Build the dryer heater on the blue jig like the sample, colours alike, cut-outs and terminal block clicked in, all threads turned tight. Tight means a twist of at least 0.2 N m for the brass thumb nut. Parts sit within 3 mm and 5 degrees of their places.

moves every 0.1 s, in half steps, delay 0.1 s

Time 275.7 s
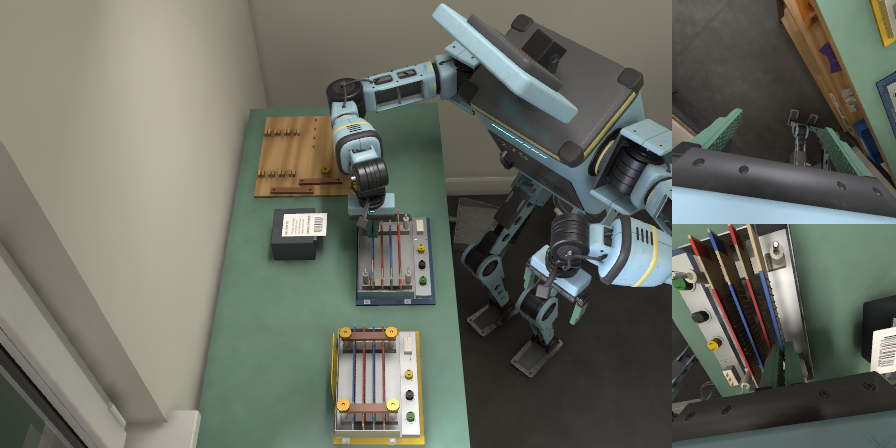C549 R498841536500600501400500504005e485793611 L591812461499600500435499576110e666773451

R500500500
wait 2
R500504500
R500512500500498498500
R500520500e499504504
R500524498
R500516498
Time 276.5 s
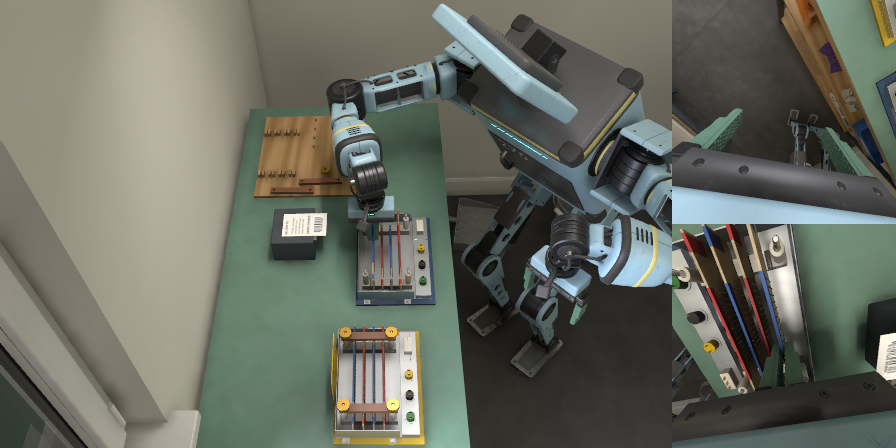C549 R498844536501600501400501504005e485794611 L591812461499600500435499576110e666774451

hold
hold
hold
R500508500
R500516500
R500520500
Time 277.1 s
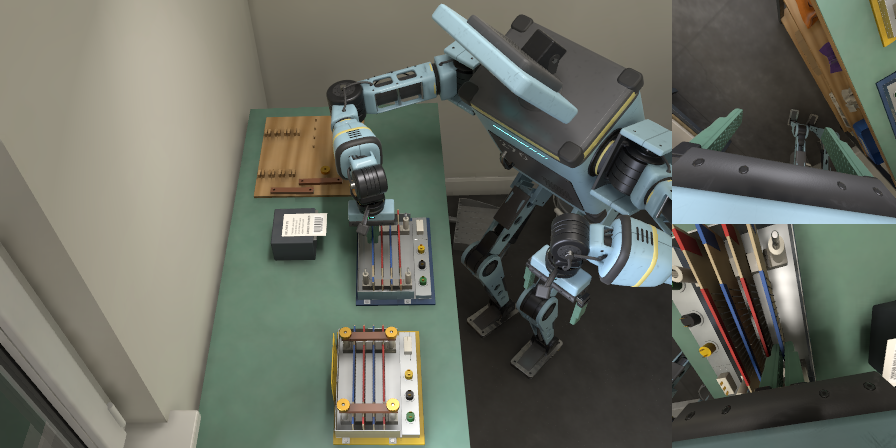C549 R498847536501600501400501504005e485795611 L591812461499600500435499576110e666774451

R500516500
R502508500
hold
R500502500500500500500
hold
R500504500500500500510
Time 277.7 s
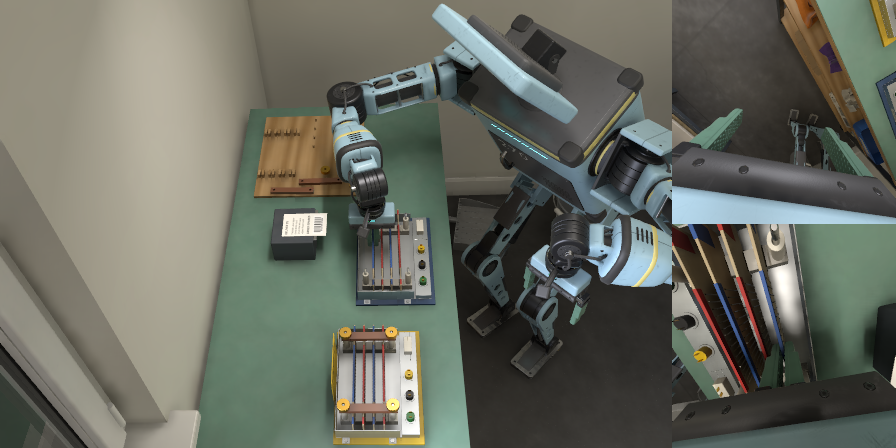C549 R498849536501600500400501504005e485797611 L591812461499600500435499576110e666774451

R500504500500500500508
hold
hold
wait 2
R500482500
R499462502
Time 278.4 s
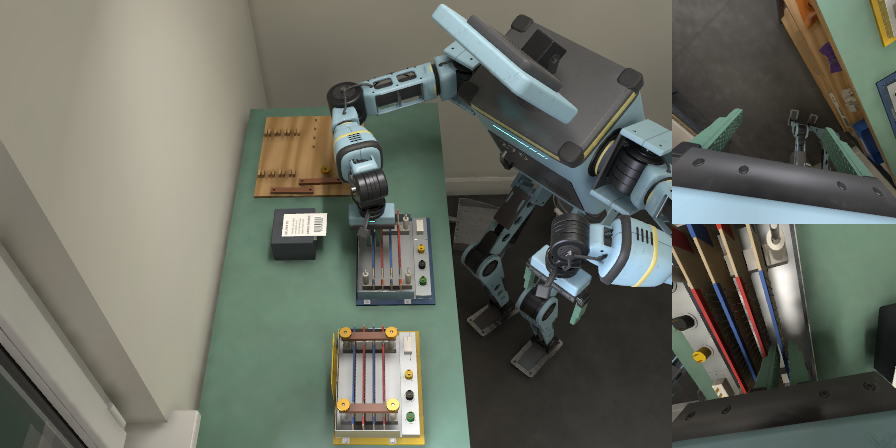C549 R498850536501600500400501504013e485797611 L591812461499600500435499576110e666774451

R492446508500504500500
R484444517500510500520
R472454528500520500500
R460472539500530500500e492480543
R456486544500536500500
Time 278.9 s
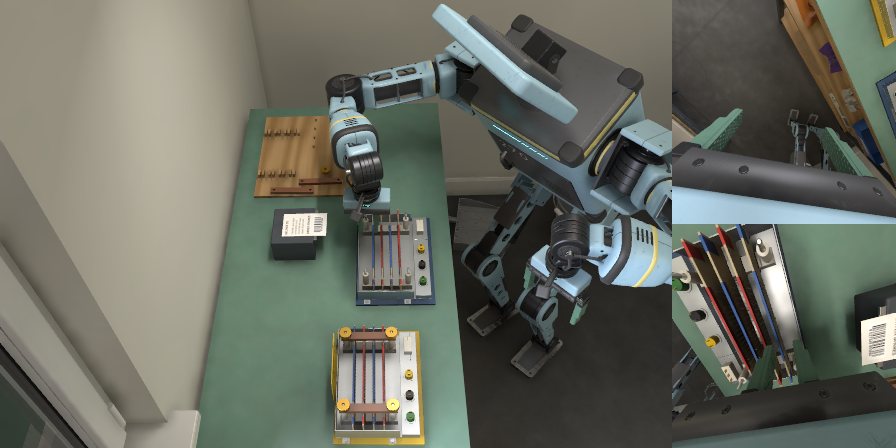C549 R495837539501600500401501511033e484792615 L592812461499600500435499576110e666774451

R456494544500538500500
R458500544500538500500
R455502542500538500500
R455504542500538500500
R456504544500538500500
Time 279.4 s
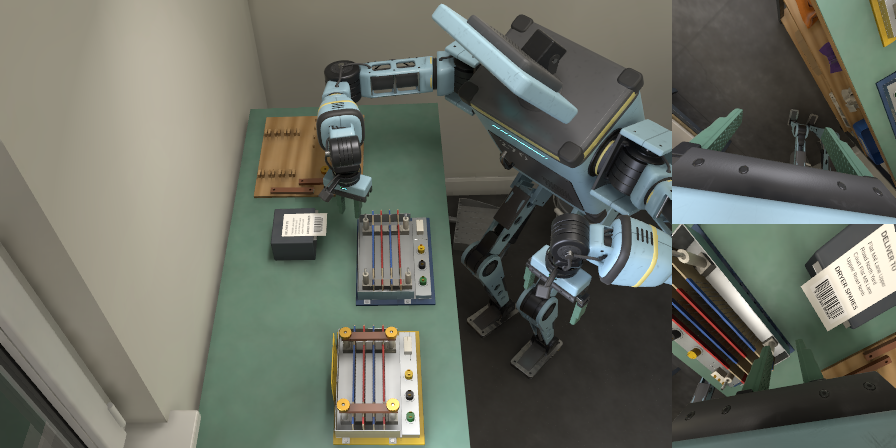C549 R483836552501600500411501545033e483790628 L591812461499600500435499576110e666774451

R456504544500538502500
R456504544500538502500
R458504544500538500500e504494538
R457504542500538500500
R455504542500538500500
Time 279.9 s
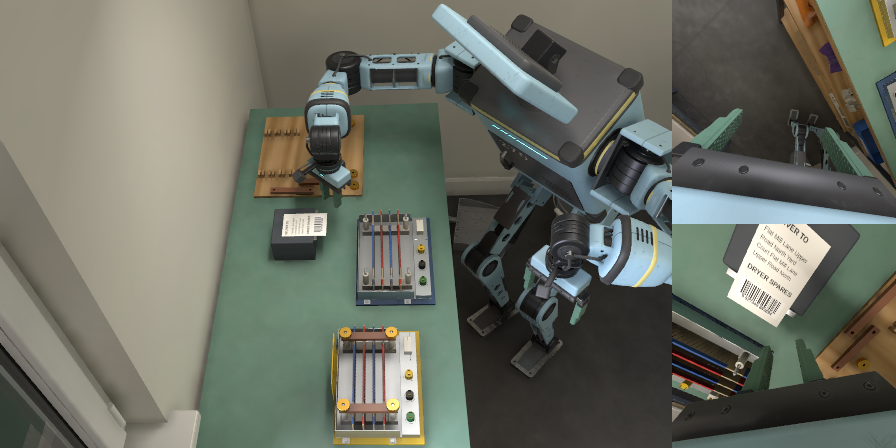C549 R471837564500600500432500574033e484790639 L591812461499600500435499576110e666774451

R456504544500538500500
R456504544500538500500
R456504544502538500500
R458504544502538500500
R457506542500536500500
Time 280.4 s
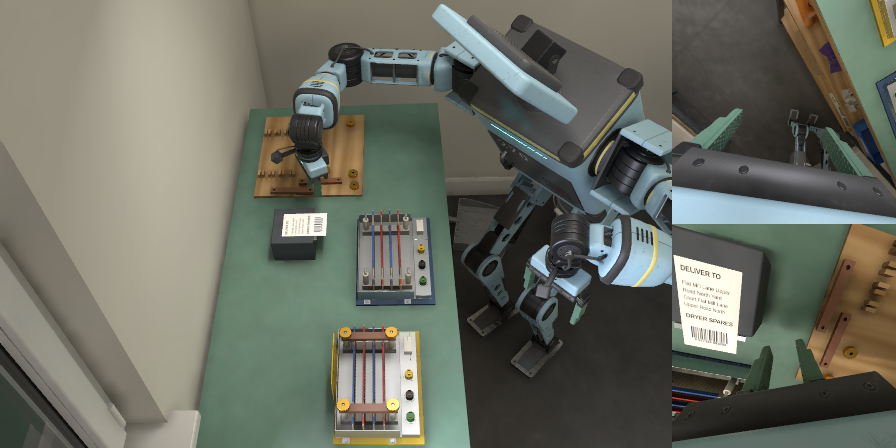C549 R459838576501600500463500593033e486791647 L591812461499600500435499576110e666774451

R455508542500536502500
R456510544500538502500e505496519
R454518545500538500500e508496523
R454526545500534500500
R464540536500520500500
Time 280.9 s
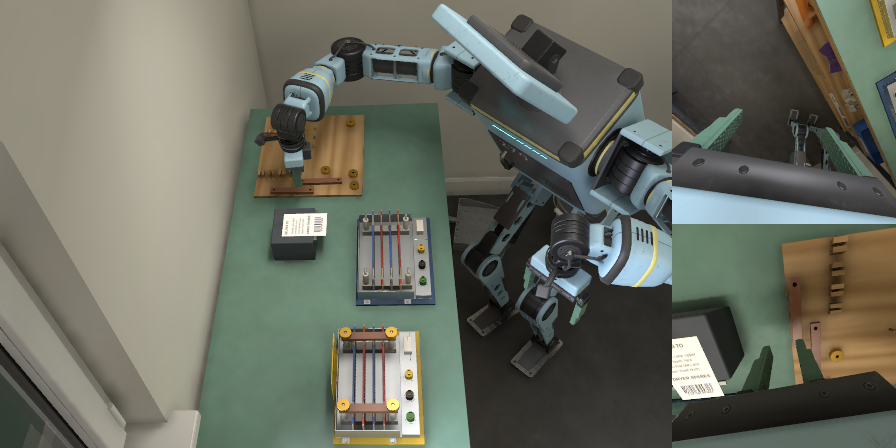C549 R448840588500600500497500600033e488791653 L591812461499600500435499576110e666774451

R477546522500508500500
R488538511
R497524503
R500514500
R501508498
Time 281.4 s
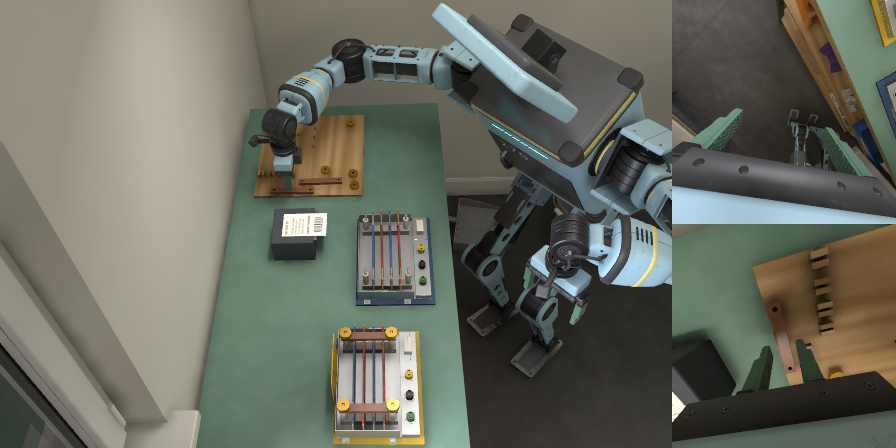C549 R442850594501600501507499600033e488794655 L591812461499600500435499576110e666773451

hold
hold
hold
R500506500
R502514500
R502522500498500500500
